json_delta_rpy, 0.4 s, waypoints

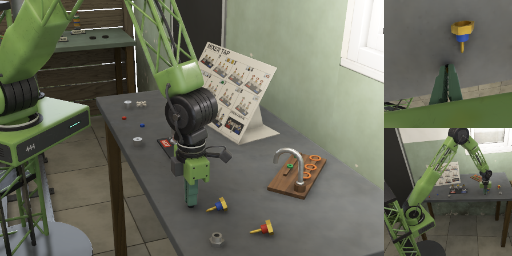R 777 -141 5, 0 0 -100, 75 -67 0, 5. Base. Camera 1212 -977 616, -42 81 -40, 89 46 0

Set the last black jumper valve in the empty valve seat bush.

{"arm": {"position": {"x": -8.5, "y": 16.4, "z": 25.6}, "rotation": {"roll": -0.1, "pitch": -0.1, "yaw": 0.2}, "grip": 0.00}, "base": {"forward": 0.2, "left": -0.2, "turn_left": 0.0}}
